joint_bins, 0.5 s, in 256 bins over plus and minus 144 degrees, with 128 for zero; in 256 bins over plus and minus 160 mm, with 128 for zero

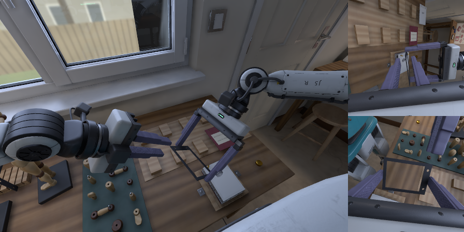R joints 93 75 -102 123 -59 62 -64, 325 -168 178, -14 61 -78, 98 20 -2, 123. L joints 88 35 -92 123 82 -40 -78, 367 -89 227, 8 -74 -67, 17 -65 74, 30. Torso joints 378. Base. Camera 146 -32 570, 66 -27 -70, -38 -92 0

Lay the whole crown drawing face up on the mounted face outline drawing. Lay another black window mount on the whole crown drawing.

129 127 123 136 104 141 152 238 136 146 131 138 130 121 148 59 125 128 128 128
